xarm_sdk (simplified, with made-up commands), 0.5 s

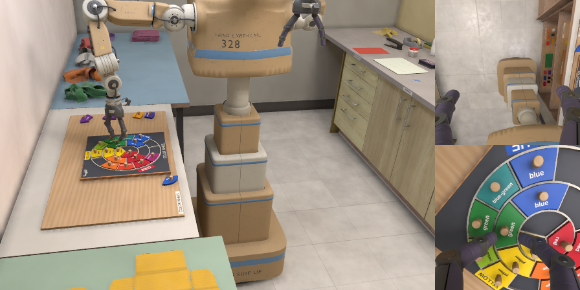R 145 -535 69, -1 -1 -100, 73 68 -1, 28, tips 0 -22 146, 0 22 147. L 394 109 508, 0 0 -100, 0 -100 0, 126, tips 0 75 146, 0 -74 147. Base. Camera 1718 -435 897, -85 17 -49, 18 98 3
right.set_servo_cartesian([144.6, -534.6, 68.5, -179.5, 0.0, 132.9])
right.set_gripper_position(186)
right.move_thumb(0.0, -22.3, 146.2)
right.move_index(0.0, 21.9, 146.9)
left.set_servo_cartesian([394.4, 108.9, 508.4, 179.9, 0.1, 0.0])
left.set_gripper_position(850)
left.move_thumb(0.0, 74.5, 146.0)
left.move_index(0.0, -74.1, 146.5)
base.move(0.0, 0.0, 0.0)

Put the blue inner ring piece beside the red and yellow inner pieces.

right.set_servo_cartesian([228.0, -475.1, 76.7, -179.7, -0.1, 142.3])
right.set_gripper_position(192)
right.move_thumb(0.0, -22.4, 146.2)
right.move_index(0.0, 23.3, 146.9)
left.set_servo_cartesian([394.5, 108.9, 508.4, 179.9, 0.2, 0.0])
base.move(-0.2, 0.0, 0.0)
